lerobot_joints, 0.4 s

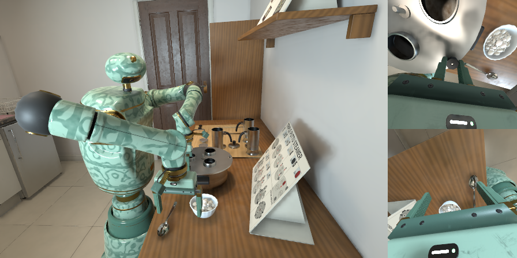R joints 6 118 -11 124 -94 74 -76, 364 -421 961, 0 0 -100, -99 10 0, 110. L joints 114 -14 -102 88 -103 91 -102, 357 -143 947, 0 0 -100, 11 -99 0, 26. Torso joints 276. Base. Camera 474 -916 1388, -10 94 -33, 99 8 -6
{"right_j1.pos": 6.3, "right_j2.pos": 117.6, "right_j3.pos": -11.0, "right_j4.pos": 124.0, "right_j5.pos": -94.0, "right_j6.pos": 74.1, "right_j7.pos": -76.5, "right_grip.pos": 100, "left_j1.pos": 113.7, "left_j2.pos": -13.9, "left_j3.pos": -101.6, "left_j4.pos": 87.9, "left_j5.pos": -102.6, "left_j6.pos": 90.6, "left_j7.pos": -101.9, "left_grip.pos": 24, "t1.pos": 276.3, "forward.pos": 0.0, "left.pos": 0.0, "turn_left.pos": 0.0}

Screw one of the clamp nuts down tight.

{"right_j1.pos": 6.4, "right_j2.pos": 117.6, "right_j3.pos": -11.0, "right_j4.pos": 124.0, "right_j5.pos": -94.0, "right_j6.pos": 74.1, "right_j7.pos": -76.5, "right_grip.pos": 100, "left_j1.pos": 114.3, "left_j2.pos": -13.9, "left_j3.pos": -102.6, "left_j4.pos": 88.2, "left_j5.pos": -100.7, "left_j6.pos": 88.5, "left_j7.pos": -131.6, "left_grip.pos": 33, "t1.pos": 276.2, "forward.pos": 0.0, "left.pos": 0.0, "turn_left.pos": 0.0}
